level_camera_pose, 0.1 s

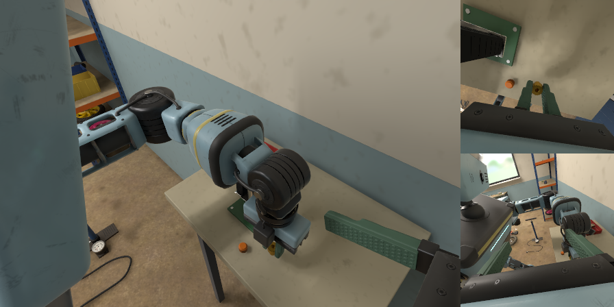R 45 216 90, -68 29 68, 71 0 71, 110. L 54 491 256, 1 100 1, 74 0 -67, 20. Base. Camera 541, -5 67 74, 100 7 0
R511554272432529568571500571110 L514623314501600501574500433020 B500500500

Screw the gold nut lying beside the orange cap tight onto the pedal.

L513614317500600501588500452000
